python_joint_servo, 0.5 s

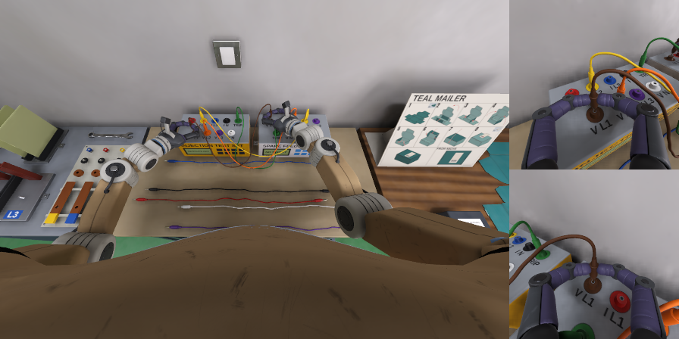R joints 23 -6 -10 63 -18 -17 87, 605 -62 153, 81 47 -34, 50 -87 1, 6, tips 0 -12 130, 0 11 131. L joints 6 18 -3 88 -29 -14 108, 538 245 155, 85 -40 -34, -42 -91 0, 6, tips 0 11 130, 0 -12 130. Torso joints 672. Base. Head 0 63. Camera 77 2 671, 45 0 -89, 0 -100 0
right.servo_j([0.398, -0.102, -0.166, 1.100, -0.312, -0.299, 1.515])
right.gripper.move(0.006)
right.move_thumb(0.000, -0.012, 0.130)
right.move_index(0.000, 0.011, 0.131)
left.servo_j([0.098, 0.316, -0.050, 1.534, -0.501, -0.249, 1.887])
left.gripper.move(0.006)
left.move_thumb(0.000, 0.011, 0.130)
left.move_index(0.000, -0.012, 0.130)
torso.move(0.672)
base.move(0.000, 0.000, 0.000)
head.move(0.000, 1.099)

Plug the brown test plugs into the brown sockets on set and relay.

right.servo_j([0.404, -0.100, -0.165, 1.064, -0.315, -0.269, 1.508])
right.gripper.move(0.000)
right.move_thumb(0.000, 0.008, 0.115)
right.move_index(0.000, -0.020, 0.105)
left.servo_j([0.097, 0.312, -0.053, 1.513, -0.495, -0.236, 1.875])
left.gripper.move(0.000)
left.move_thumb(0.000, -0.008, 0.116)
left.move_index(0.000, 0.018, 0.105)
head.move(-0.003, 1.097)
